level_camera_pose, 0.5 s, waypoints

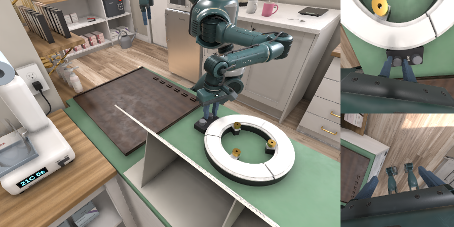R -154 325 1251, 0 100 0, 11 0 99, 110. L 133 515 586, -1 100 0, -91 0 -42, 28. Base. Camera 559, -3 65 76, 100 5 0
R461581563500600500511500599110 L533629397499600500409500458028 B500500500

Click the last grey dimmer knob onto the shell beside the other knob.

L533625397499600500409499459033
